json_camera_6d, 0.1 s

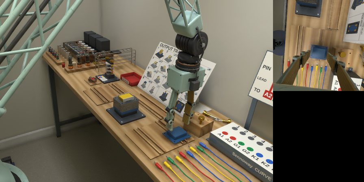R 174 126 1003, -6 89 45, 83 -21 51, 80. Camera 639, 5 -89 -45
{"arm": {"position": [0.174, 0.126, 1.003], "rotation": [-0.550, -0.408, 0.728, 0.833, -0.208, 0.513], "gripper": 0.080}}

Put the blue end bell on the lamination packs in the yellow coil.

{"arm": {"position": [0.173, 0.131, 1.007], "rotation": [-0.551, -0.396, 0.735, 0.834, -0.215, 0.509], "gripper": 0.080}}
